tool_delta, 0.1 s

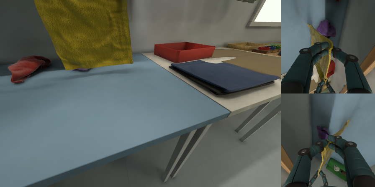R -60 -119 434, -35 88 33, 51 47 -72, 0, tips 0 -9 146, 12 6 147, -12 8 147. L -278 -124 358, -2 87 49, -30 -48 83, 0, tips 0 10 147, 12 -7 147, -12 -7 148. Base. Head -20 35. Camera 176, 0 58 81, 100 0 0

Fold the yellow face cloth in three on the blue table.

R502496506501500500500t500510495i500492496m500493496 L502504507499500500500t500489495i500509496m500509497 B500500500
